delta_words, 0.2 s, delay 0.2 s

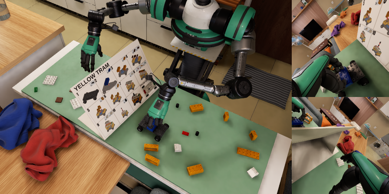R -249 832 881, 0 100 0, -31 0 -95, 96, tips 15 -12 123, 21 106 124, 4 106 125, -13 107 122, -28 104 102. L 36 936 599, -2 100 -2, 54 2 84, 32, tips 14 -23 124, 24 -70 126, 6 -71 125, -10 -40 67, -21 -39 59. Base. Camera 1017, 0 78 62, 100 0 0

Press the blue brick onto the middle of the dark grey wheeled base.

R left 1 near 1 tipaway 0t500500500i500500500m500500500r500500500l500500500 L right 2 down 5 near 1 ccw 1 open 2t503500500i500498500m500498500r500501499l500500500 B500500500
